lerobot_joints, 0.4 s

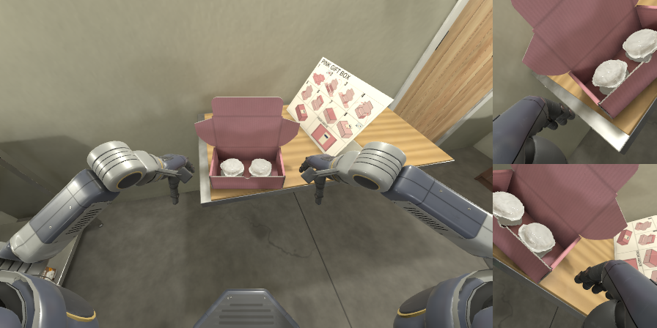R joints 66 72 -82 126 53 -81 46, 427 -191 914, 0 0 -100, 99 17 0, 96, tips 15 -10 124, 21 104 125, 4 104 125, -12 105 122, -28 98 105. L joints 63 61 -75 126 48 -90 38, 427 187 914, 0 0 -100, -98 18 0, 96, tips 15 10 124, 21 -104 125, 4 -105 126, -13 -105 122, -28 -103 103. Torso joints 508. Base. Head 0 49. Camera 111 0 1366, 66 0 -75, 0 -100 0
{"right_j1.pos": 65.7, "right_j2.pos": 71.6, "right_j3.pos": -81.9, "right_j4.pos": 126.1, "right_j5.pos": 52.5, "right_j6.pos": -81.2, "right_j7.pos": 45.8, "right_grip.pos": 100, "right_thumb_x.pos": 15.2, "right_thumb_y.pos": -10.5, "right_thumb_z.pos": 123.6, "right_index_x.pos": 21.2, "right_index_y.pos": 103.8, "right_index_z.pos": 124.9, "right_middle_x.pos": 3.6, "right_middle_y.pos": 104.0, "right_middle_z.pos": 125.5, "right_ring_x.pos": -12.2, "right_ring_y.pos": 104.6, "right_ring_z.pos": 121.5, "right_little_x.pos": -27.5, "right_little_y.pos": 98.4, "right_little_z.pos": 105.4, "left_j1.pos": 62.6, "left_j2.pos": 60.5, "left_j3.pos": -75.2, "left_j4.pos": 125.8, "left_j5.pos": 47.6, "left_j6.pos": -89.6, "left_j7.pos": 38.4, "left_grip.pos": 100, "left_thumb_x.pos": 15.0, "left_thumb_y.pos": 10.4, "left_thumb_z.pos": 123.6, "left_index_x.pos": 20.9, "left_index_y.pos": -103.6, "left_index_z.pos": 124.9, "left_middle_x.pos": 3.6, "left_middle_y.pos": -104.8, "left_middle_z.pos": 125.7, "left_ring_x.pos": -12.8, "left_ring_y.pos": -105.0, "left_ring_z.pos": 122.0, "left_little_x.pos": -27.7, "left_little_y.pos": -103.3, "left_little_z.pos": 102.8, "t1.pos": 507.6, "forward.pos": 0.0, "left.pos": 0.0, "turn_left.pos": 0.0, "pan.pos": 0.0, "tilt.pos": 48.8}

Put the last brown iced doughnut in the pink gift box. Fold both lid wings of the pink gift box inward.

{"right_j1.pos": 67.8, "right_j2.pos": 67.2, "right_j3.pos": -75.0, "right_j4.pos": 111.5, "right_j5.pos": 64.2, "right_j6.pos": -72.1, "right_j7.pos": 34.5, "right_grip.pos": 66, "right_thumb_x.pos": 15.4, "right_thumb_y.pos": 8.4, "right_thumb_z.pos": 124.9, "right_index_x.pos": 21.1, "right_index_y.pos": 83.5, "right_index_z.pos": 125.8, "right_middle_x.pos": 3.7, "right_middle_y.pos": 83.2, "right_middle_z.pos": 125.5, "right_ring_x.pos": -12.1, "right_ring_y.pos": 83.1, "right_ring_z.pos": 121.5, "right_little_x.pos": -27.3, "right_little_y.pos": 79.6, "right_little_z.pos": 108.9, "left_j1.pos": 63.5, "left_j2.pos": 57.7, "left_j3.pos": -66.4, "left_j4.pos": 111.5, "left_j5.pos": 58.5, "left_j6.pos": -80.9, "left_j7.pos": 29.8, "left_grip.pos": 67, "left_thumb_x.pos": 15.1, "left_thumb_y.pos": -8.7, "left_thumb_z.pos": 124.9, "left_index_x.pos": 20.8, "left_index_y.pos": -83.4, "left_index_z.pos": 125.9, "left_middle_x.pos": 3.6, "left_middle_y.pos": -85.1, "left_middle_z.pos": 125.7, "left_ring_x.pos": -12.7, "left_ring_y.pos": -85.3, "left_ring_z.pos": 122.0, "left_little_x.pos": -27.7, "left_little_y.pos": -87.4, "left_little_z.pos": 109.4, "t1.pos": 507.6, "forward.pos": 0.0, "left.pos": -0.1, "turn_left.pos": 0.0, "pan.pos": 0.0, "tilt.pos": 48.8}
